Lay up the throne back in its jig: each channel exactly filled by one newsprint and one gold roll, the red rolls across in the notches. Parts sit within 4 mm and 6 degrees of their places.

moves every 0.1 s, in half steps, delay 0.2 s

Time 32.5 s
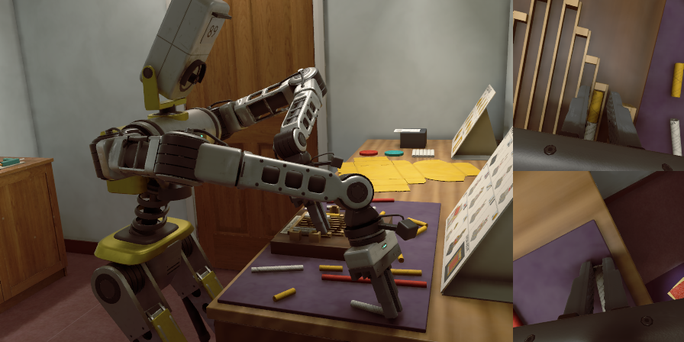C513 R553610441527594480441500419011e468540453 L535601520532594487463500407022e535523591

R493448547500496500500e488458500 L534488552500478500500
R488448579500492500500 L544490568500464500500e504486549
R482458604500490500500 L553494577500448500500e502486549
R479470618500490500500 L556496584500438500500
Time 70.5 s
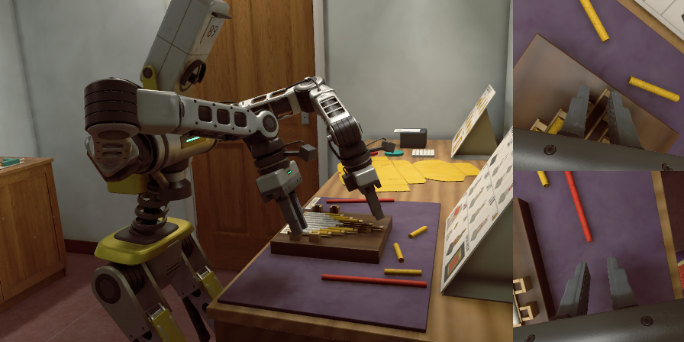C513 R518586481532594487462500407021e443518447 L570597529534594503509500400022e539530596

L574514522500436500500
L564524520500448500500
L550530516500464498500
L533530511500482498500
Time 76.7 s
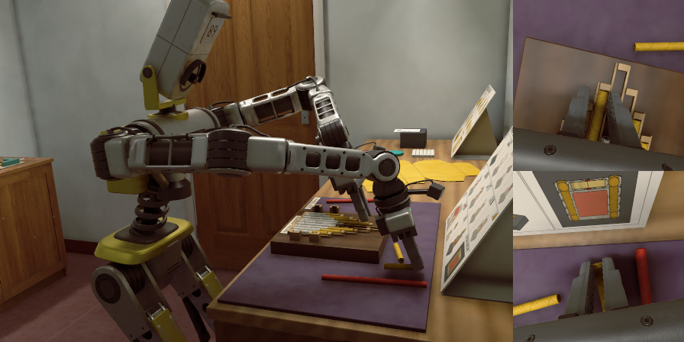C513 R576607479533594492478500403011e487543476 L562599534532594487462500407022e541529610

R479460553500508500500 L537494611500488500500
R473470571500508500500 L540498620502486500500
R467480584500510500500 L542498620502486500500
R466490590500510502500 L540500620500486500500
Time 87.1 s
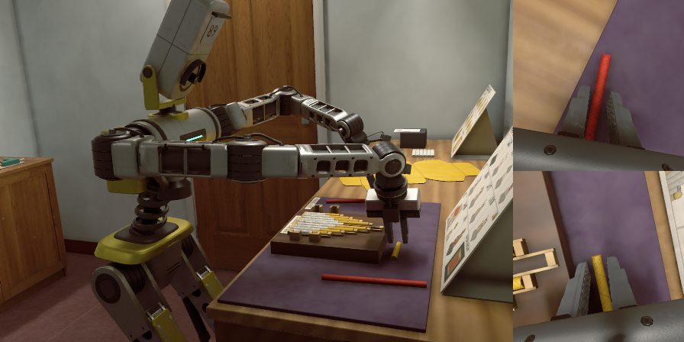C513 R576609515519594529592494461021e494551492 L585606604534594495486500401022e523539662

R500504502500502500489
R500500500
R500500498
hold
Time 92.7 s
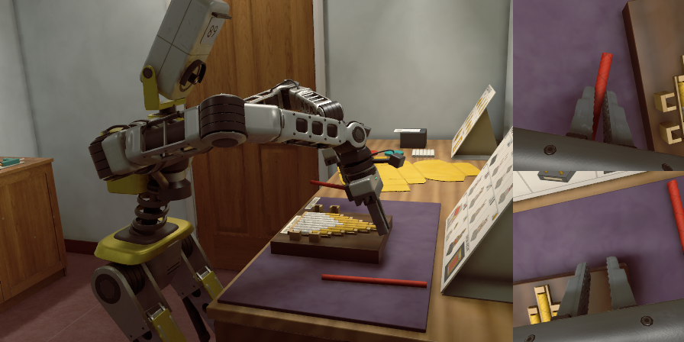C513 R565597500532594488466500406021e485529476 L560594574521594474423500437012e526533658

R495506418500496500500 L421500409500574502500e535484433
R496510424500496500500 L422500407498574502500e534488422
R498516433500496500500 L419502408498572500500e532492414
R499520445 L423504411498568500500
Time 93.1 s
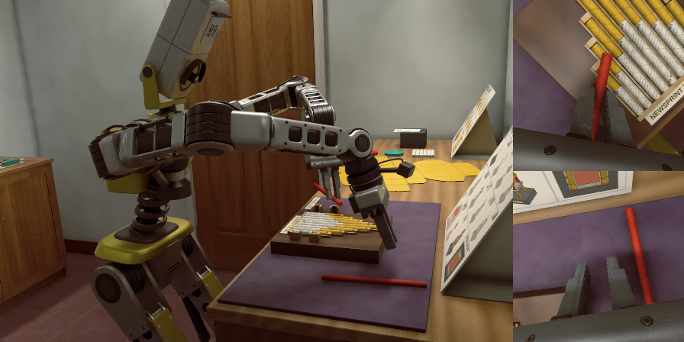C513 R564598482533594489469500405021e479531467 L544594554505594467401500486012e533530645

R497522455500498500500 L428506416500560502500
R499522469 L439506428500540502500
R499524482 L450508444500522500500
R499518492 L467510462
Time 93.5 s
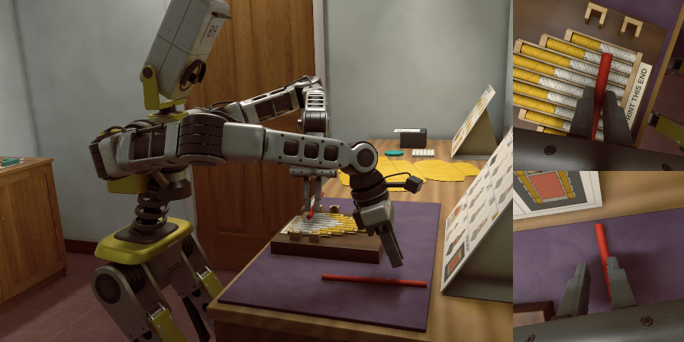C513 R563602471533594490471500404021e477534463 L528595535488594468405499532012e539530626

R501512496 L481508477
L491506491
R500502502
hold
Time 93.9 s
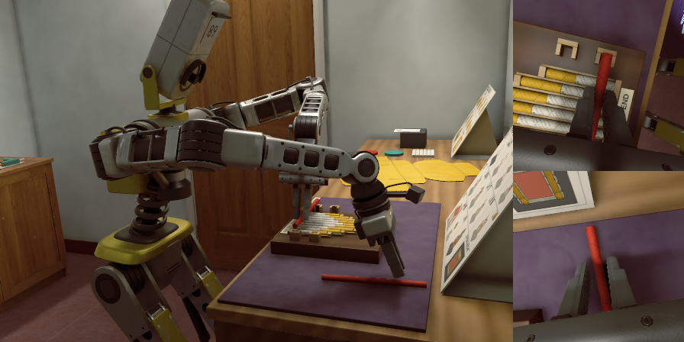C513 R564606469533594490471500404021e476537462 L521597528487594469407500538012e541530615

hold
L502504500496500501500
L502508500493500503500
R502504500 L501508504
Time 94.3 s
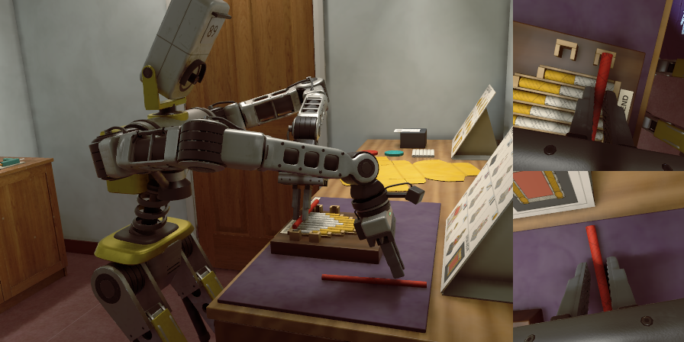C513 R563606470533594490471500404021e476537462 L521597528487594468407500538012e541530615

R502510502 L501504504
R502518502 L502504502502500498500
R502520502 L502508502
R502520500 L502510500504500499500
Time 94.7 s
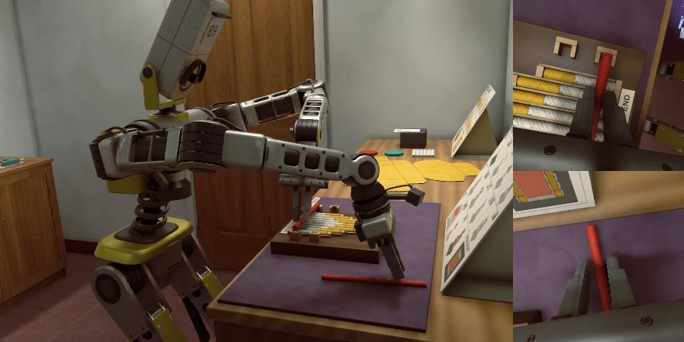C513 R564607470533594490471500404021e477538462 L522598529486593466407499538012e541532617

R502516500 L500510500504500499500
R500510500
R500504500500500500489 L500502502500500500509
hold
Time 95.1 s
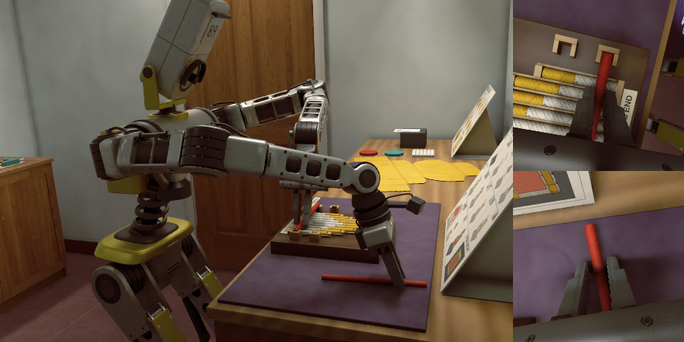C513 R564611470533594490471500404021e478540463 L522600528487594469407499538012e541532615

hold
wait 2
R500492502 L500492498
R500482502 L502482500e496484501
R499466506 L505468507
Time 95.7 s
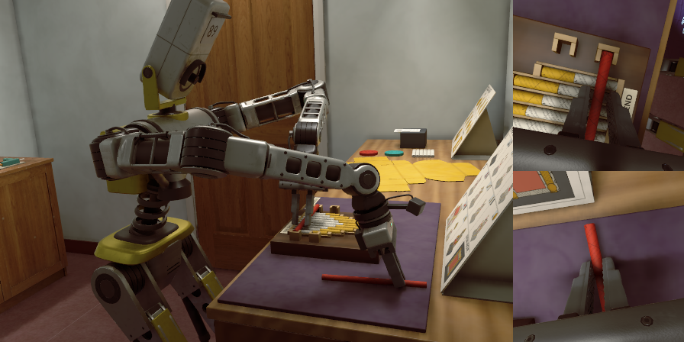C513 R564611470533594490471500404012e478540463 L522600529487594468407499538021e541532615

R496454515500494500500 L514456516500494500500
R490446541500478500500e488462496 L531450537500476500500
R482446566500462500500 L548450556500456500500
R475454591500446500500 L558456570500442500500
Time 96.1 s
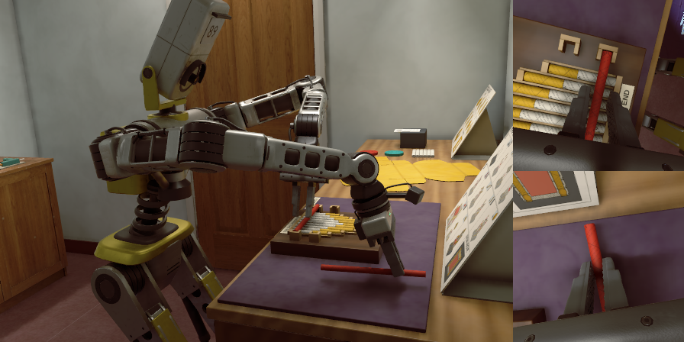C513 R564605471533594491473500404012e477537462 L523594530487594468407499536021e540529618

R471468607500436502500 L561462574500434500515
R470480615500430502500 L565466577502430500500
R469488617500428500500 L567468577502428500500
R469496617502430500500 L565468577500428500500e466490561
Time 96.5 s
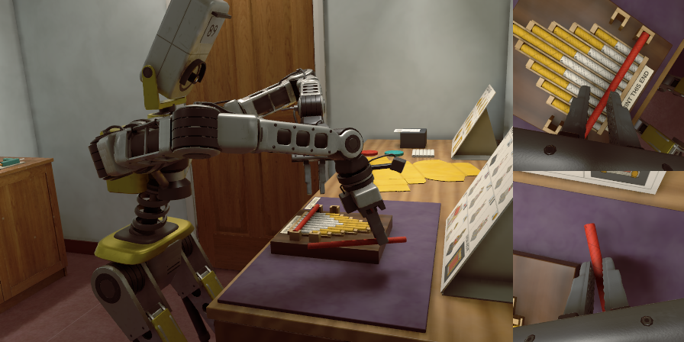C513 R559596489534594503509500400012e474530461 L534584544500594465400500498032e535524635

R469500617502430500500 L565468577500428500500
R469500619500430500500 L567466577502428500500
R469502617500430500500 L565468577502430500500
R470504611500434502500 L563470575502434498500
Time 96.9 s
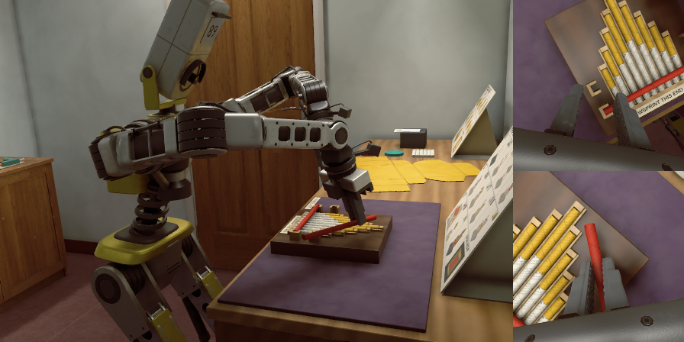C513 R552594514528594520558500418012e477532464 L548577561518594470415499447036e528523648

R474506601500444500500 L558470570500440498500
R476508585502462500500e528504541 L551474561500454500500e485496518
R481510568502480500500 L543480549500470500500
R489508545500492500500 L529486535502486500500
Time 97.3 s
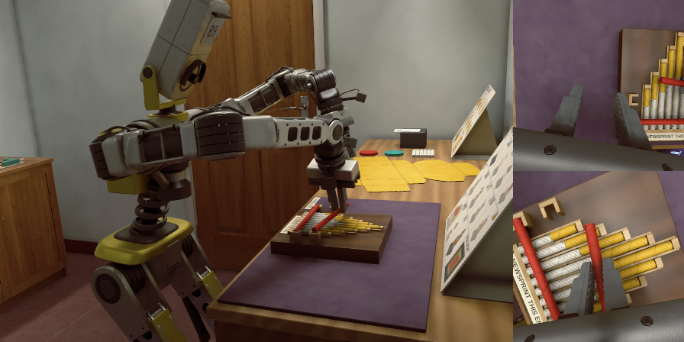C513 R545594538516594530589500454012e484535472 L561571577530594482450499414036e524523655

R494510525 L517490521
R496506510 L509494509
R498504502502500500500
R500500500
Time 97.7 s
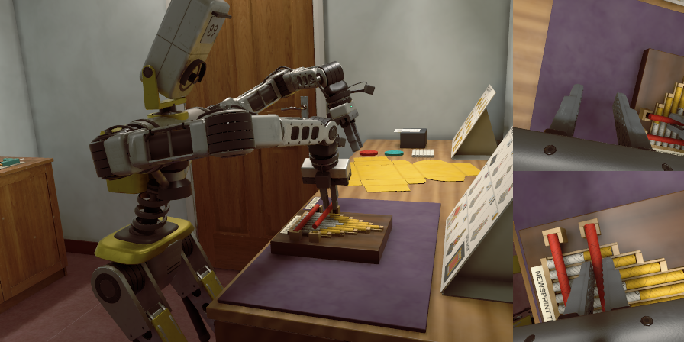C513 R542596548513594531593500463012e487535478 L568567585531594487462499407036e522524658

hold
hold
hold
R500504500502500498500
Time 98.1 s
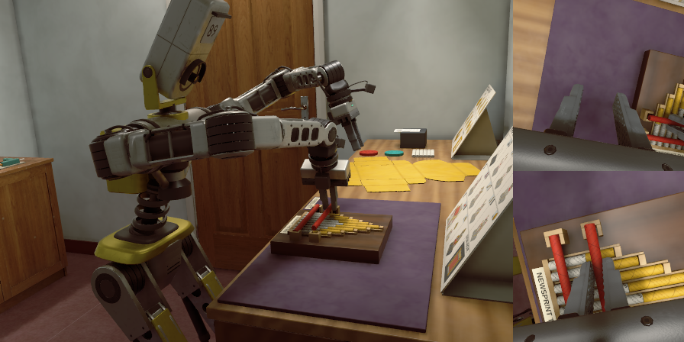C513 R542597549513594532593500463012e487535478 L568567585531594487462500407036e522524658

R500508498505500497500
R499508496
R499506494
R498506498
R500508500498500502500
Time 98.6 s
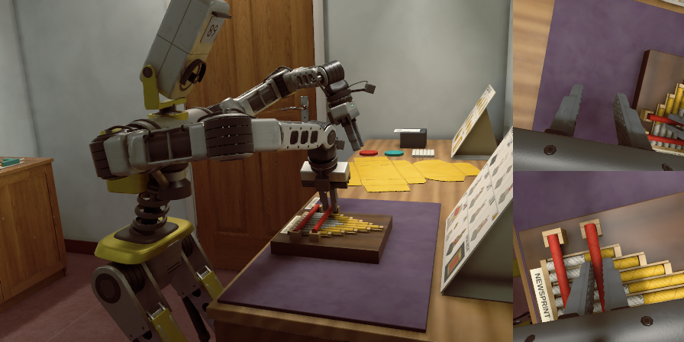C513 R542598548514593534593500463012e487536476 L568567585531594487462500408036e522524658

R500510500495500503500
R500510500
R500506500
R500502500498500500509
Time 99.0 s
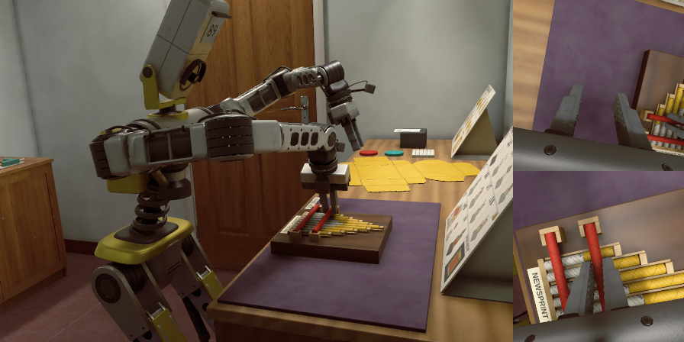C513 R542599548513594533593500463012e487537477 L568567585531594487462500408036e522524658

hold
R500500500500500500500
hold
R500498500
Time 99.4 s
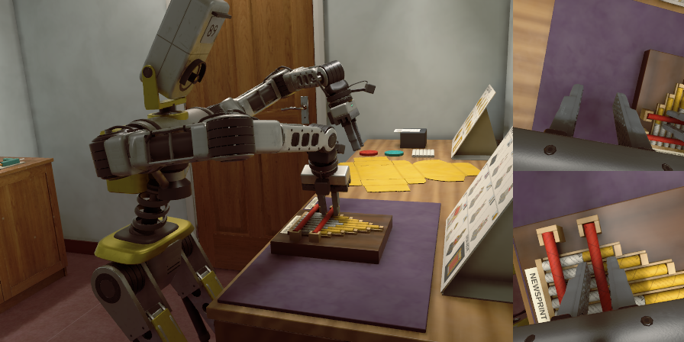C513 R542600548513594531593500463021e487537478 L568567585531594487462500408036e522524658

R500492500
R500482498
R497468491500502500500
R495456479500508500500
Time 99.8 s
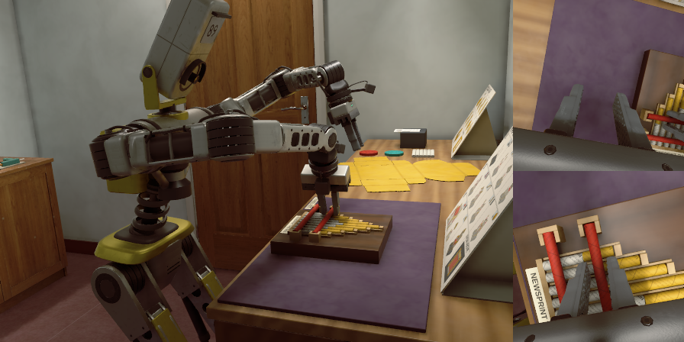C513 R542600548513594532593500463021e487537478 L568567585531594487462500408036e522524658

R489450456500524500500
R482450432500542500500
R479454416500558500500
R478460407500568500515
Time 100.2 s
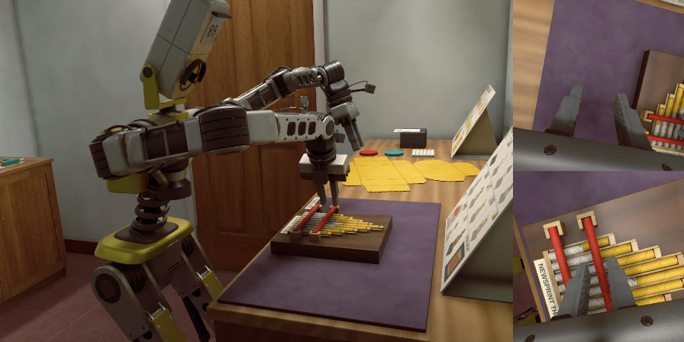C513 R541591543515594531589500455021e484532473 L568567585531594487462500408036e522524658

R476466405500570500500
R476468407500570500500e437458462
R476468407500572502500e438458470
R476468405500572502500e441464475
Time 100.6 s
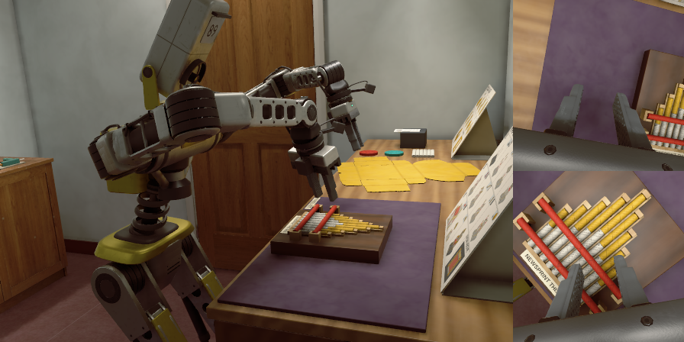C513 R536582524528594521560500420036e471522461 L568567585531594487462500408036e522524658

R476468405500572502500e445470477
R476468405500570500500e448476482
R478468409500566500500e454480487
R479472416500560502500
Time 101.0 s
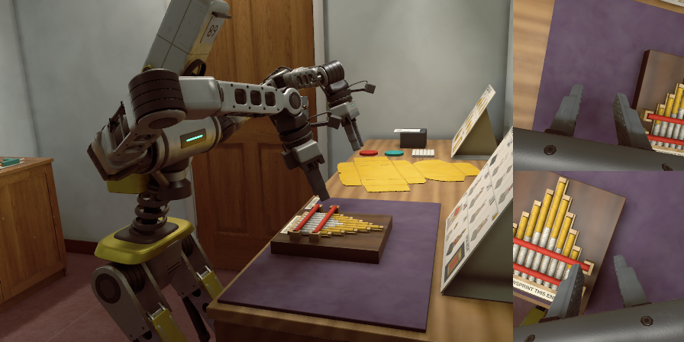C513 R531576504534594504511500401036e458515455 L568567585531594487462500408036e522524658

R481474426500546502500
R486480437498530500500
R489486456498514500500
R494492473
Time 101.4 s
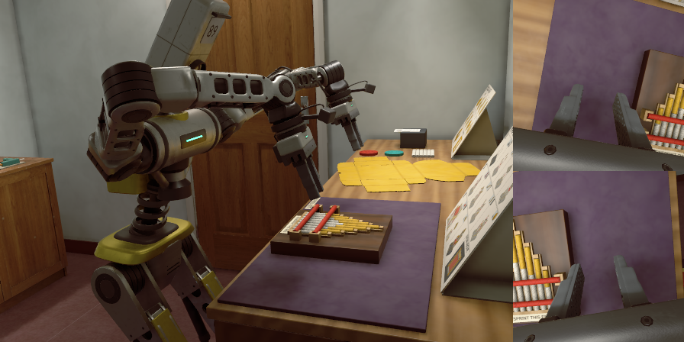C513 R527569486532594490469501405036e449512452 L568567585531594487462500408036e522524658

R498494488
R499498496500500500500
hold
hold
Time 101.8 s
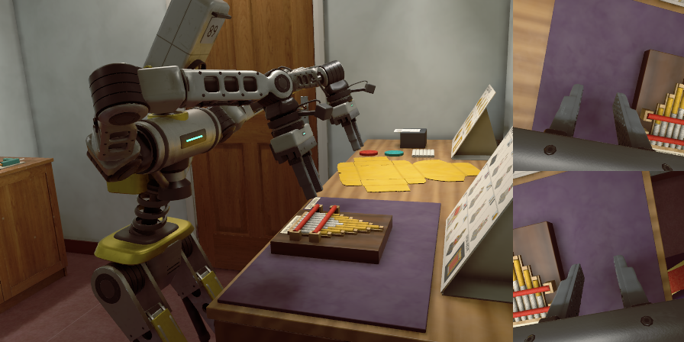C513 R526567479532594487463500407036e446512450 L568567585531594487462500408036e522524658

hold
hold
hold
hold
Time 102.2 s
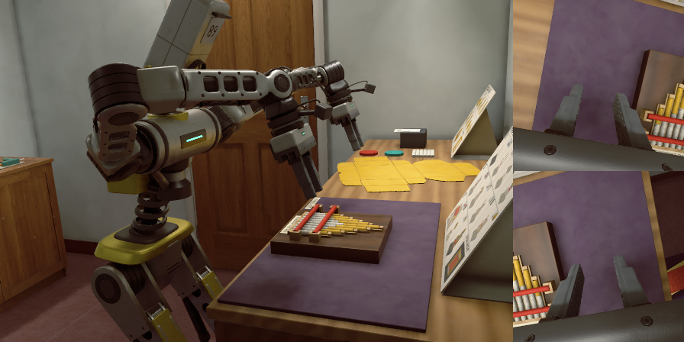C513 R525567479532594487463500407036e445512450 L568567585531594487462500408036e522524658

hold
hold
hold
hold
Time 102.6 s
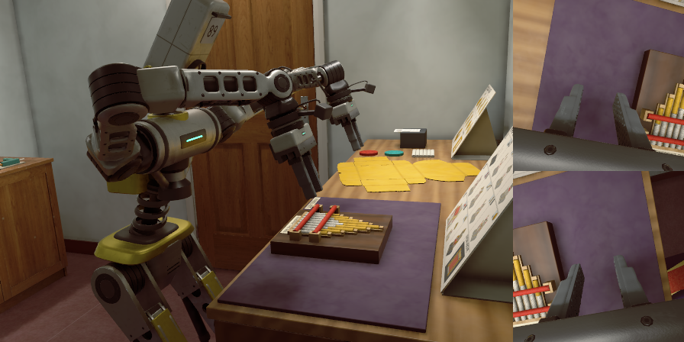C513 R525567479532594487463500407036e445512450 L568567585531594487462500408036e522524658

done
